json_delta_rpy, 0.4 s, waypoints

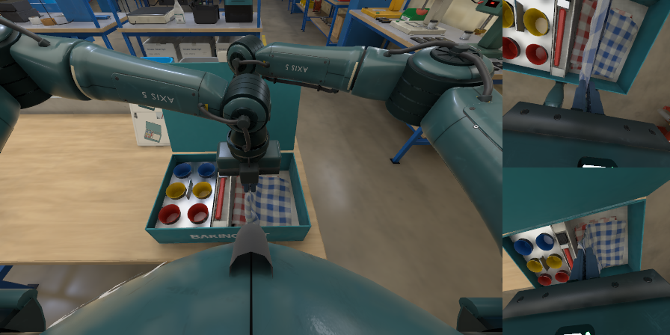R 515 10 210, 0 0 -100, 1 -100 0, 3. L 353 3 207, 6 -1 -100, 3 -100 1, 4. Base. Head 0 49. Camera 107 0 551, 66 0 -75, 0 -100 0

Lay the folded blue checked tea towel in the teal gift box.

{"right": {"position": {"x": -0.5, "y": 36.0, "z": -56.6}, "rotation": {"roll": 0.1, "pitch": -0.1, "yaw": -1.0}, "grip": 0.00}, "left": {"position": {"x": -1.6, "y": 38.5, "z": -56.5}, "rotation": {"roll": 0.6, "pitch": -0.5, "yaw": -1.0}, "grip": 0.06}, "base": {"forward": 0.0, "left": 0.2, "turn_left": 0.0}, "head": {"pan": 0.2, "tilt": 0.0}}
